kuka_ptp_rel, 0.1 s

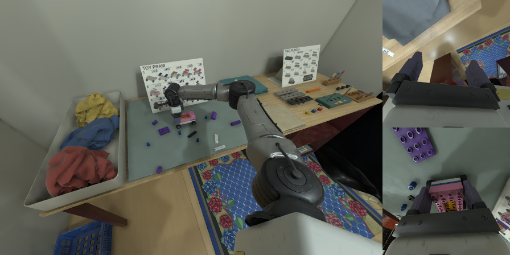R joints 86 76 -95 83 -90 81 -32, 486 -576 66, 0 1 -100, 63 -78 0, 68. L joints 2 115 10 116 118 -90 28, 366 446 307, 0 0 -100, 0 -100 0, 94. Torso joints 224. Head -69 47. Camera 189 -74 593, 25 -63 -73, -93 -36 0

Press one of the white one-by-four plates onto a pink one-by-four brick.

R: PTP_REL {A1 0.53, A2 0.13, A3 0.41, A4 0.14, A5 0.00, A6 0.93, A7 0.01}
R: GRIP(77.5)
